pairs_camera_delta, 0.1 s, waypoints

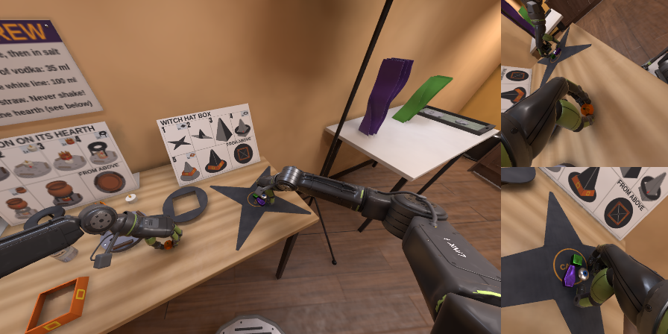R 60 129 721, -1 76 65, -47 -58 67, 28, tips 16 17 107, 16 77 107, 6 43 74, -10 40 66, -21 39 60. L -270 256 556, 0 75 66, -93 24 -27, 22, tips 15 -25 125, 24 -61 126, 7 -61 126, -10 -41 59, -21 -40 54. Base. Head -3 41. Camera 577, 0 -75 -66

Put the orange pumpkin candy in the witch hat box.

R: position x=+0 y=-12 z=-10 rotation rx=+0.4 ry=+0.3 rz=+0.4 grip=+1 thumb thumb_x=+0 thumb_y=-1 thumb_z=+0 index index_x=+0 index_y=+1 index_z=+0 middle middle_x=+0 middle_y=+0 middle_z=+0 ring ring_x=+0 ring_y=+0 ring_z=+0 little little_x=+0 little_y=+0 little_z=+0 | L: position x=+1 y=-14 z=-10 rotation rx=+0.2 ry=+0.0 rz=-0.4 grip=-14 thumb thumb_x=+1 thumb_y=-10 thumb_z=-3 index index_x=-1 index_y=+5 index_z=-1 middle middle_x=+0 middle_y=+6 middle_z=-2 ring ring_x=+0 ring_y=+0 ring_z=-1 little little_x=+0 little_y=+0 little_z=-1 | base forward=+0 left=+0 turn_left=+0.0 | head pan=-0.3 tilt=-0.1
